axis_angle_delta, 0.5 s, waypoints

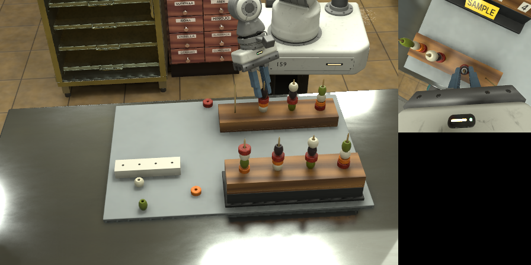R 419 -107 1005, 31 22 -93, 58 -82 0, 19. Camera 1651 -162 1930, -75 -7 -65, -6 100 -4

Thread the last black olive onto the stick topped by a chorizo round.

position: -0.1 0.0 0.0; rotation: -0.05 1.00 0.00 0.5; gripper: 3.4
